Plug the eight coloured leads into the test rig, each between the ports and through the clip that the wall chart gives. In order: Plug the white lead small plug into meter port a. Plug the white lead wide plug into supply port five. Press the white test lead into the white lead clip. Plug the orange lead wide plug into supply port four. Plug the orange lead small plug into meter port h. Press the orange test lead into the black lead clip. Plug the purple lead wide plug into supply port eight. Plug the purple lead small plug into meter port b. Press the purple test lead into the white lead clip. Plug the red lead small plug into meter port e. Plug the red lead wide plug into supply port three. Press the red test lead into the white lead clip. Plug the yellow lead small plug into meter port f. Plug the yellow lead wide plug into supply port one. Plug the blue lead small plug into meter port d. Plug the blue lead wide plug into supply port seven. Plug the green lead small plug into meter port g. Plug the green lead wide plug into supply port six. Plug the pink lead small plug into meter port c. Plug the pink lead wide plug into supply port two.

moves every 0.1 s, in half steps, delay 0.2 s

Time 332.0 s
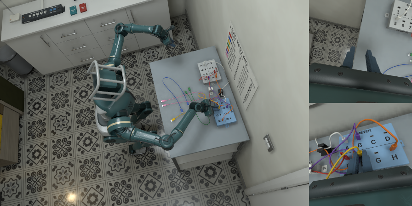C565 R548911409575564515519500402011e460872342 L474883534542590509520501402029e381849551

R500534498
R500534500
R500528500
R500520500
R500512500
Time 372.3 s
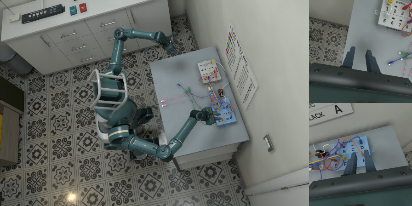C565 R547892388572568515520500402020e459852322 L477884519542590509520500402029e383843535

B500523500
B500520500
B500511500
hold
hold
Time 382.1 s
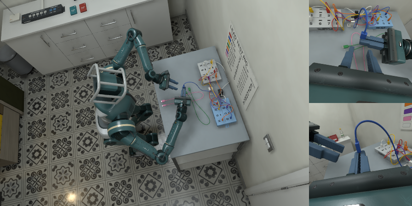C565 R491887444513501599599500487003e446906326 L479883444576564490487500401034e412826517

hold
hold
L506498499
L515496499
L523494498502500502500
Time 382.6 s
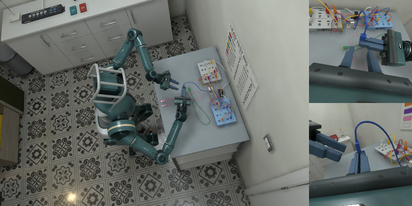C565 R490887444513501599599500487003e446906326 L480883444576564490487500401034e413826517

L527494497501500504500
L529494496
L529496496
L523498496
L515500499
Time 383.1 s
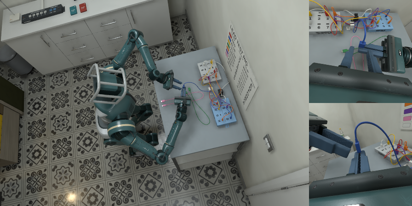C565 R491887444513501599599500487003e446906326 L486882444575566491487500401034e415827515

L506500499
hold
hold
L500500500502500500466
hold
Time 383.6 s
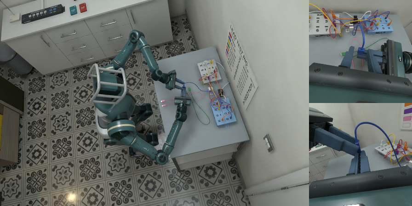C565 R491887444513501599599500487003e446906326 L489881443575566491487500401034e416827514

hold
hold
hold
hold
hold
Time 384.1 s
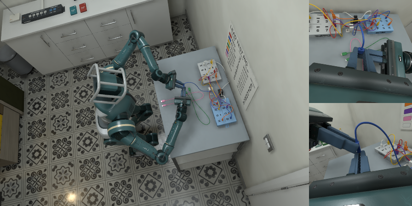C565 R491887444513501599599500487003e446906326 L489881443575566491487501401015e416827513

hold
R500500498500500500517
hold
hold
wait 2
R498500500
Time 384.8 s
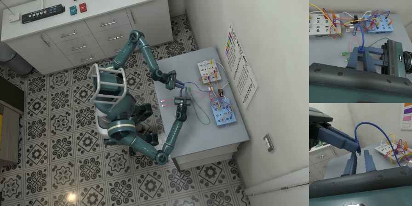C565 R491887443513501599599500487020e446906326 L489881443575566491487501401015e416827513

R497500493
R497500485
R496500471
R494500458
R495500444498500502500
R496500436495500503500
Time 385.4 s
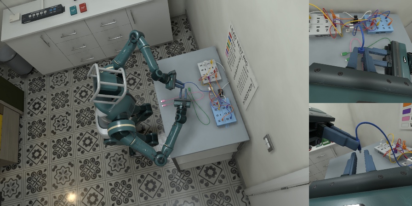C565 R490887439513501599599500487020e444906324 L489881443575566491487501401015e416827513

R500500431490502510505
R506502430482504517500
R512502429475508524500
R518502428468512528500
R523502425463516531500
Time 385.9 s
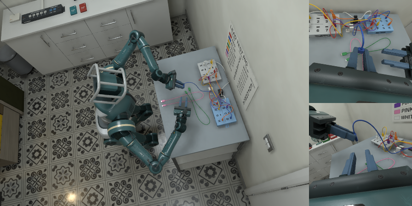C565 R490887422515511598598508484025e437901311 L489881443575566491487501401015e416827514

R523502423461520533500
R526502422463526531500
R526500422464528529500
R524500419464530527500
R524500419464532526500
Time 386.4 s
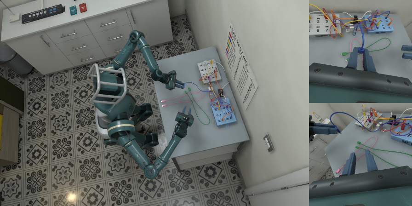C565 R496887402524546585588526461025e434883301 L489881443575566491487501401015e416827513

R526500420465534524500
R526498420467536522500
R524496419468538518500
R523496417467540514500
R525496417467542512500e506470501
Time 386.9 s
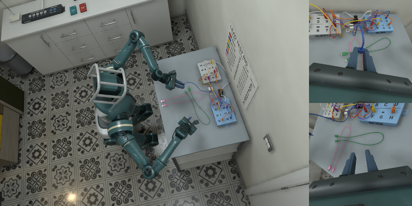C565 R502887380532575558566527429025e434874299 L489881443575566491487501401015e416827513

R527494418470544508500e507474505
R523494423472542507500
R520496433475536503500
R515496446480528500500
R509496463486520499500
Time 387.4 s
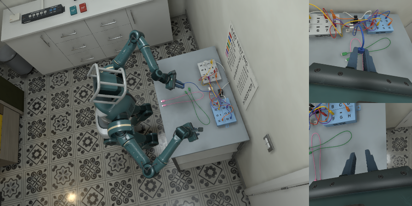C565 R508885359540589522532509406025e435868300 L489881443575566491487501401015e416827513

R506498479492512498500
hold
hold
hold
L500506512500498500500
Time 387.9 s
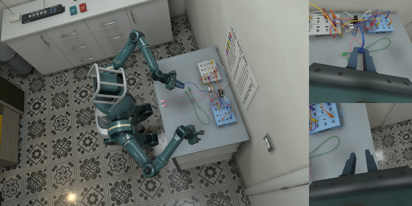C565 R510884352543590509520500402025e436867301 L489881443575566491487501401015e416827513

R500500500 L501512525500496500500e491502513
L504522544500494500500e487508524
L508530561500490500500e485516534
L515540578498488500500e484528542
L525544589500486500500e484530542
L539542589500484500500
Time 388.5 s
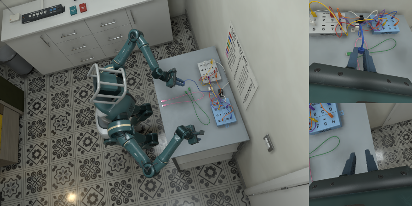C565 R510884352543590509520500402025e436867301 L490885452575566494492501400015e414829518

L553538582500484500500
L570532571500486500500
L581528563500484498500e524524491
L590520549500484498500e536518474
L595516535500486498500e544520464
